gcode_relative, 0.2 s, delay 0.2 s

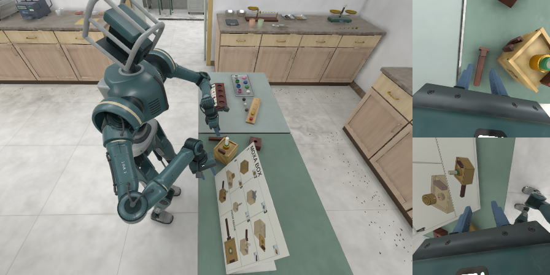R 400 -207 108, 31 2 -95, -87 -40 -30, 44. L 405 113 75, 33 -1 -94, 11 -99 4, 37. Base. Camera 456 -687 894, -10 67 -74, 98 17 2

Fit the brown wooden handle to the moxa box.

T2 G91 G1 X-0.2 Y0.0 Z-0.9
